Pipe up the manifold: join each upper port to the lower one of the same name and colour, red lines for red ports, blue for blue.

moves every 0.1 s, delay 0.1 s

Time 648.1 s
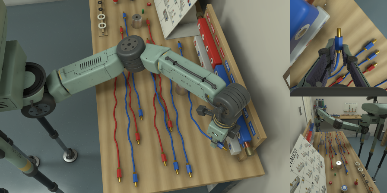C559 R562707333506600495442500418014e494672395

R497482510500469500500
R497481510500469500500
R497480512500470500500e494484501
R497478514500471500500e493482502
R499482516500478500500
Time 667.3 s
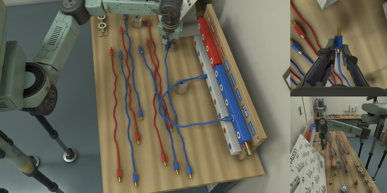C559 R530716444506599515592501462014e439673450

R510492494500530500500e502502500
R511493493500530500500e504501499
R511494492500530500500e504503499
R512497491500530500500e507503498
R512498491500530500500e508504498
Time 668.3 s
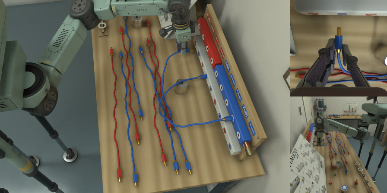C559 R544714435516599503516500401014e447678448

R508511498
R503505500
hold
hold
R500500500
hold
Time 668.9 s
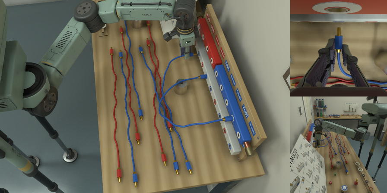C559 R547718435516599503516501401014e451680447

R503500501
R506500501
R507501501
R507500501
R508500501
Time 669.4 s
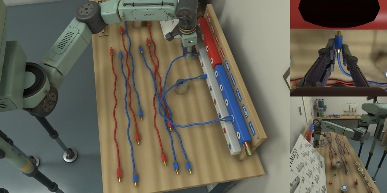C559 R549719435516599503516501401014e453680446

R509500501500500499500
R511501502500500498500
R513501502
R512501502500500498500
R512501501
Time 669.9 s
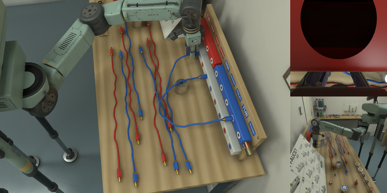C559 R553718436516599503516500401014e456681444

hold
hold
R505501501501500499500
R500500500501500500500e499495500
R499500500
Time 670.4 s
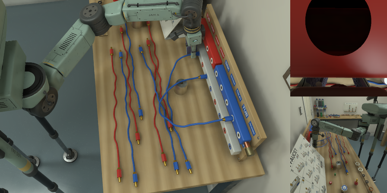C559 R553718436516599503516500401014e457681444

hold
R499500499
hold
R499500499500501501512
hold
R499500500500500500500
hold
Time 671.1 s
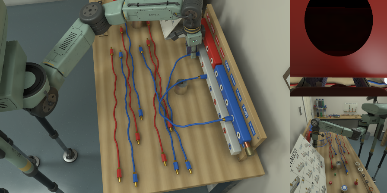C559 R553718436516599503516500401018e456680444

R499500500
R495493499
R488484497
R483480488500503500500
R481480475500506501500
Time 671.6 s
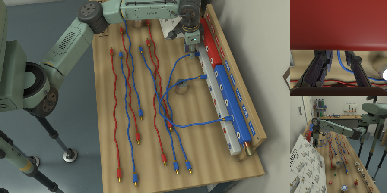C559 R551715435516599503516500401026e454679445

R484481459500511501500e497488499
R491482447499515501500e506488494
R495482440499517502500e516489488
R498483439500518502500e520490485
R498483438500520501500e522491483
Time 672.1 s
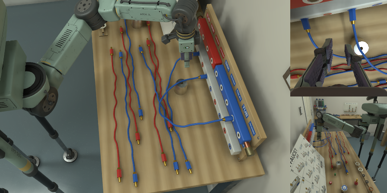C559 R544705412515599499495500400026e455673443

R498483439500521501500e524491480
R498484439500521502500e526491477
R498484440500521502500e526491475
R498483440500522501500e526491472
R498483440500522501500e526491469
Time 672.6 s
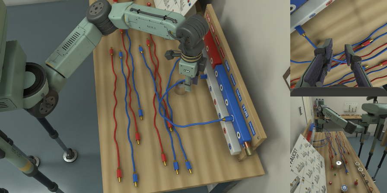C559 R543696379511599495457501410026e468668432

R498484440500521501500e526489465
R498484440500521501500e526491462
R498490439500521501500e524494461
R498499438500521500500e524498460
R498518447501520500500e521508468
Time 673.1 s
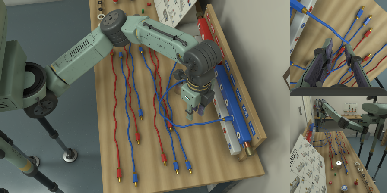C559 R542687346507599492424500435026e483663412

R498536459501519500500e517517479
R498550472500518500500e514527491
R499555483500516500500e510531500
R499550490500513500500e507526502
R499536495500508500500
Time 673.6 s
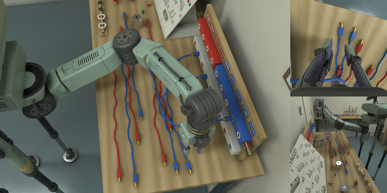C559 R541708325503600493406500465026e492673402

R499523498500505500500
R500514499
R500507499
hold
hold
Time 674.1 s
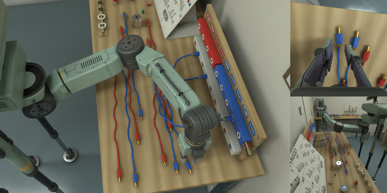C559 R541720323502600493404500474026e493680402

R500507500
R499514500
R499518500
R500517500
R500513500
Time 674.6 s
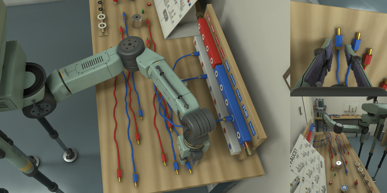C559 R541725323502600492404500474026e493683403

R500509500e500503501
R500504500e500499500
R500501500e500499500
Re500500500
hold
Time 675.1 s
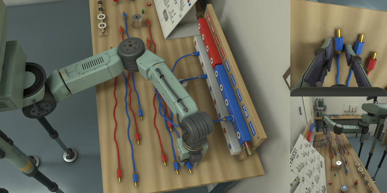C559 R541729323503600493404500474026e493684404

R500501500499500501474
hold
R500501500500500500500
hold
hold
hold
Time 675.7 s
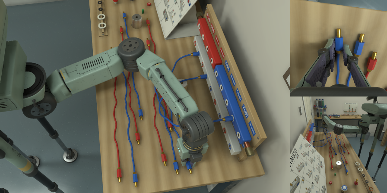C559 R541729323502600492404500474015e493684404

hold
hold
R500498500
R500489501
R501477502500499500500
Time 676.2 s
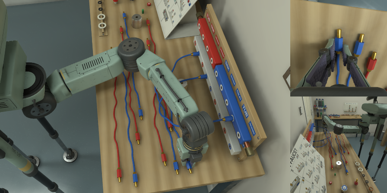C559 R541729323502600492404500474013e493684404

R501463504500492500500e497479498
R502451507500483500500e495469497
R503445512500476500500e492467499
R503444517500472500500e490467500
R504452526500471500500e488472505
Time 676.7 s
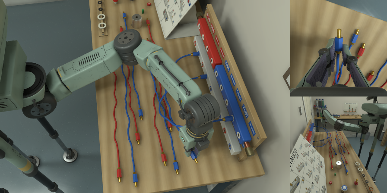C559 R542707326504600493412500452013e491672403

R506460536500470500500e486476511
R507473544500471501500e484483517
R508483549501470501500e483489521
R509491551501470500500e483492522
R509494553501471500500e482493522
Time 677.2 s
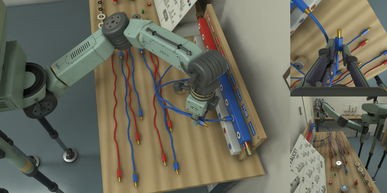C559 R545688347507600496452499413013e483661410

R509496557500471500500e482496522
R509498558500471500500e482497521
R511502559501473500500e485499518
R513506555501478500500e489502514
R512512540500487500500e495506510
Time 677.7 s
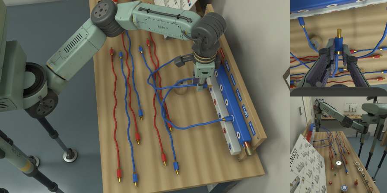C559 R550687378508600500504500400013e473659422

R511516524
R508514512
R505509504
R502504500
hold
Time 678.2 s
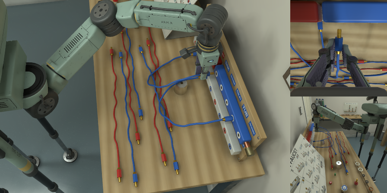C559 R555693391508600501516499401013e472663425

hold
R500500500
R501500500
R503502501501499500500
R506503501501497501500
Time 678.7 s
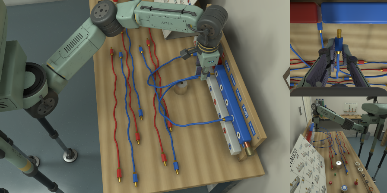C559 R555694391508600501516499401013e472663425

R508502501
R508500501
R507500501500500499500
R506500501
hold
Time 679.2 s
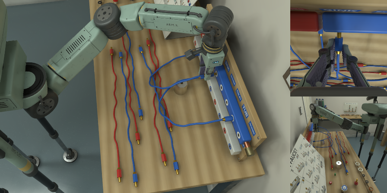C559 R558694391507600502518500402013e475663422

hold
hold
R507500501500500499500
R513501502500500498500
R513501502
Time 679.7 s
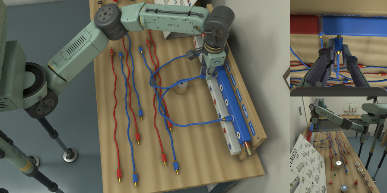C559 R560694391507600502518500402013e476663421

R511501502
hold
R509501502
R504501501
R500500501500500498500e495496504
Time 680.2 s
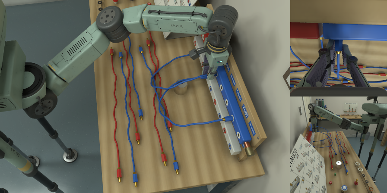C559 R561694391506600501518500402013e478664419

R499500500
hold
hold
R500500501500500500513
hold
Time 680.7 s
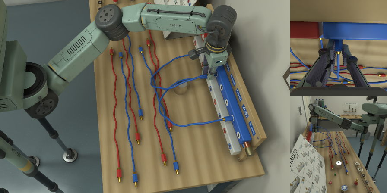C559 R561694391508600501518500402013e476663421

R500500500
hold
R499498499
R493491499
R486484498500501500500
